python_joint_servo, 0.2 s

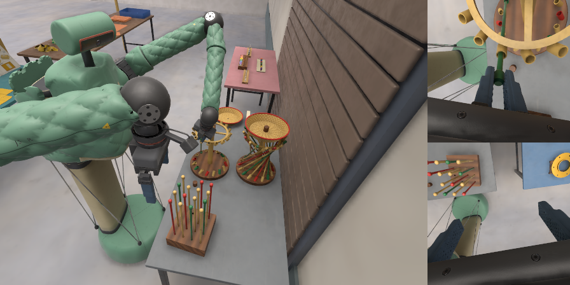R joints 19 117 2 117 123 -97 25, 495 -552 1446, 0 0 -100, 0 -100 0, 110. L joints 120 18 -129 123 -66 69 -29, 535 43 1071, -20 29 -94, 89 -34 -30, 15. Torso joints 782. Base. Camera 631 -890 1868, -2 75 -66, 100 8 5
right.servo_j([0.337, 2.035, 0.036, 2.039, 2.144, -1.698, 0.434])
right.gripper.move(0.110)
left.servo_j([2.093, 0.322, -2.259, 2.145, -1.147, 1.205, -0.500])
left.gripper.move(0.015)
torso.move(0.782)
base.move(0.000, 0.000, 0.000)

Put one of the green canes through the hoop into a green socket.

right.servo_j([0.329, 2.039, 0.042, 2.039, 2.146, -1.696, 0.436])
left.servo_j([2.093, 0.325, -2.260, 2.145, -1.147, 1.205, -0.504])
left.gripper.move(0.008)
